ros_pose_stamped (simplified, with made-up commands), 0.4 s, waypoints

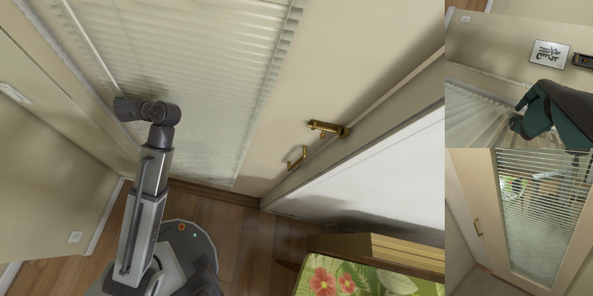R 544 -282 1185, 86 -12 -49, 14 99 0, 2, tips 15 33 122, 16 63 122, 6 36 87, -9 31 78, -18 32 70. Camera 9 -308 1787, 33 -26 -91, -54 -84 5
pose: {position: {x: 0.5440, y: -0.2819, z: 1.1854}, orientation: {x: 0.060, y: 0.861, z: -0.036, w: 0.503}}
gripper: {position: 0.0018}
thumb: {thumb_x: 0.0152, thumb_y: 0.0327, thumb_z: 0.1223}
index: {index_x: 0.0158, index_y: 0.0627, index_z: 0.1222}
middle: {middle_x: 0.0058, middle_y: 0.0364, middle_z: 0.0865}
ring: {ring_x: -0.0088, ring_y: 0.0312, ring_z: 0.0782}
little: {little_x: -0.0180, little_y: 0.0319, little_z: 0.0698}

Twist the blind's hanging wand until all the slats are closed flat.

pose: {position: {x: 0.5481, y: -0.2839, z: 1.1855}, orientation: {x: 0.060, y: 0.861, z: -0.036, w: 0.503}}
gripper: {position: 0.0000}
thumb: {thumb_x: 0.0152, thumb_y: 0.0334, thumb_z: 0.1224}
index: {index_x: 0.0159, index_y: 0.0596, index_z: 0.1215}
middle: {middle_x: 0.0058, middle_y: 0.0362, middle_z: 0.0864}
ring: {ring_x: -0.0091, ring_y: 0.0312, ring_z: 0.0770}
little: {little_x: -0.0178, little_y: 0.0322, little_z: 0.0705}
